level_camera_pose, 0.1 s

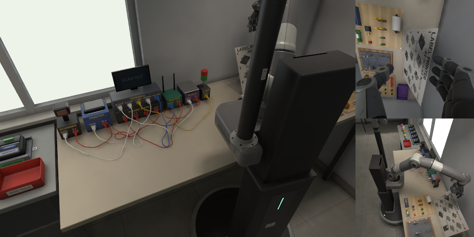R 469 443 1338, 0 100 -1, -46 1 89, 99, tips 0 -67 176, 30 54 178, 0 55 178, -30 53 178. Base. Camera 816, -1 63 78, 100 2 0
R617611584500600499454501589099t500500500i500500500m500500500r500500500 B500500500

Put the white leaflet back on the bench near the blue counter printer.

R627613593500600500455500589080t500510500i500488500m500489500r500488500
